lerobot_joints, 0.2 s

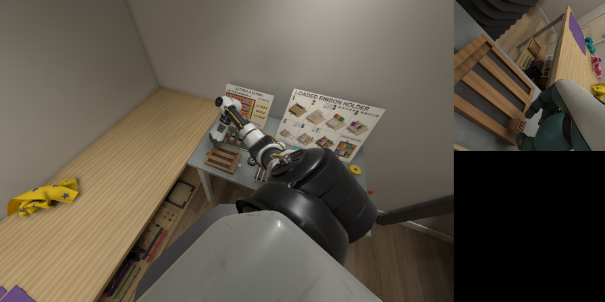R joints 26 32 66 67 -102 -121, 445 -376 64, 24 8 -97, -34 94 0, 12, tips 16 28 124, 15 67 125, 7 42 71, -10 40 63, -21 39 57. Torso joints 446. Base. Head -44 55. Camera 45 -55 737, 40 -40 -82, -70 -71 0
{"j1.pos": 25.8, "j2.pos": 31.9, "j3.pos": 66.1, "j4.pos": 67.4, "j5.pos": -102.4, "j6.pos": -121.2, "grip.pos": 12, "thumb_x.pos": 15.5, "thumb_y.pos": 27.7, "thumb_z.pos": 123.9, "index_x.pos": 15.5, "index_y.pos": 66.8, "index_z.pos": 125.2, "middle_x.pos": 6.6, "middle_y.pos": 42.2, "middle_z.pos": 71.0, "ring_x.pos": -9.8, "ring_y.pos": 40.4, "ring_z.pos": 63.4, "little_x.pos": -21.3, "little_y.pos": 39.0, "little_z.pos": 57.3, "t1.pos": 445.7, "forward.pos": 0.0, "left.pos": 0.0, "turn_left.pos": 0.0, "pan.pos": -44.4, "tilt.pos": 55.3}

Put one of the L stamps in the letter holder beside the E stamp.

{"j1.pos": 16.5, "j2.pos": 41.2, "j3.pos": 74.3, "j4.pos": 77.3, "j5.pos": -96.4, "j6.pos": -106.1, "grip.pos": 12, "thumb_x.pos": 15.4, "thumb_y.pos": 27.5, "thumb_z.pos": 123.9, "index_x.pos": 15.4, "index_y.pos": 66.6, "index_z.pos": 125.2, "middle_x.pos": 6.6, "middle_y.pos": 42.5, "middle_z.pos": 73.0, "ring_x.pos": -9.9, "ring_y.pos": 40.5, "ring_z.pos": 65.2, "little_x.pos": -20.8, "little_y.pos": 38.6, "little_z.pos": 59.4, "t1.pos": 445.7, "forward.pos": 0.0, "left.pos": 0.0, "turn_left.pos": 0.0, "pan.pos": -44.2, "tilt.pos": 55.3}
